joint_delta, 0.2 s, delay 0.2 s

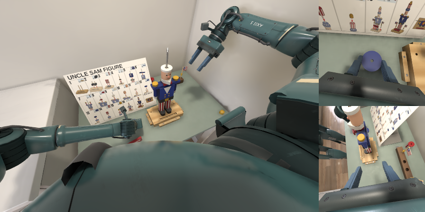R joints 106 78 -104 79 -53 89 -86, 440 -430 284, 4 56 -83, 100 -7 1, 59. L joints 71 8 -115 95 -151 65 97, 441 -49 16, 55 -15 -82, -26 -96 0, 53. Torso joints 393. Base. Head -29 52. Camera 96 -36 574, 54 -30 -78, -48 -88 0

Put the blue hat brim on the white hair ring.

L574520538582570541472490 B500500500
